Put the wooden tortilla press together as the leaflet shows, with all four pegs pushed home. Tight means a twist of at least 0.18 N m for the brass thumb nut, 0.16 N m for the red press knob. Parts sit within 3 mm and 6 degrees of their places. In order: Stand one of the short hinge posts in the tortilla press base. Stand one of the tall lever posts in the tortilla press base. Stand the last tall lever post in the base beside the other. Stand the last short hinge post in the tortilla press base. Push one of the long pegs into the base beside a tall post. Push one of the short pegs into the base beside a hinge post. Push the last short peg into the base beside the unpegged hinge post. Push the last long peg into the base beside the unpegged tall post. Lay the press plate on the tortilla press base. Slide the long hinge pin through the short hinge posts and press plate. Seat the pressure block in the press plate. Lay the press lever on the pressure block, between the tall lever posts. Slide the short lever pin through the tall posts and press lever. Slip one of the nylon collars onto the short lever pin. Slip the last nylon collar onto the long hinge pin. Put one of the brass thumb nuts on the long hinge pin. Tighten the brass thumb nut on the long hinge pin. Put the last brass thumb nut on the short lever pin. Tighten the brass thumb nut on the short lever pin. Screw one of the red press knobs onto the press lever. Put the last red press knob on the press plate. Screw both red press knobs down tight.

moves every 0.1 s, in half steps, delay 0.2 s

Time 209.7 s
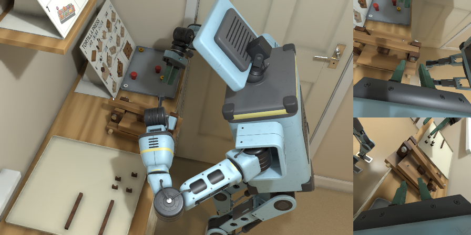C545 R520805608475572435438436454030e593800683 L520807550522574564595500468036e523790443

R484478535538466513500
R489484526527476508500
R494494513514488502500
hold
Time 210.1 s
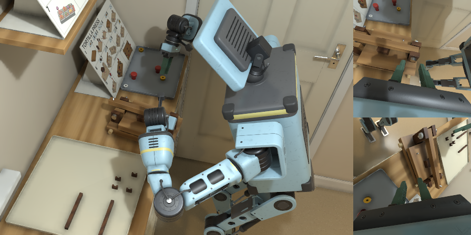C545 R516800617481587454463450421030e581794681 L520807550522574564595500468036e523790443

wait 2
B500501500
B500507500
B500516500
R499498496 B499523500
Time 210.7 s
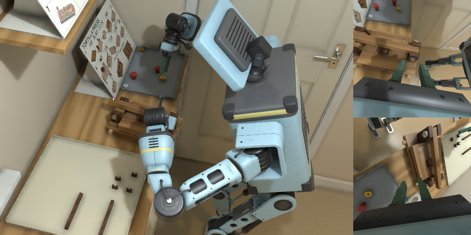C545 R516800618482588457466453418030e578793680 L520807550522573564595500468036e523790443

B499525499
B500522499
B500515500
hold
